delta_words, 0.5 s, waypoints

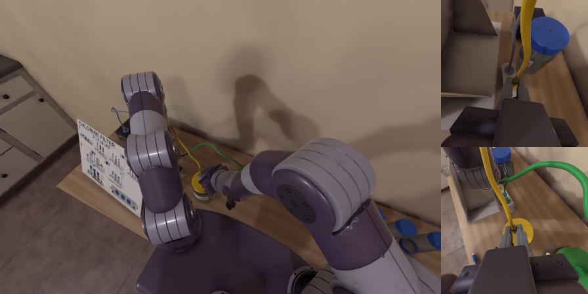R -63 607 304, -49 71 50, 71 0 70, 12. L -306 717 463, -54 70 46, 65 -1 76, 13. Base. Camera 830, 0 81 58, 100 0 0

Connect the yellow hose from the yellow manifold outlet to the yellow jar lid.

R down 30 away 4 close 12 L left 3 down 34 close 13
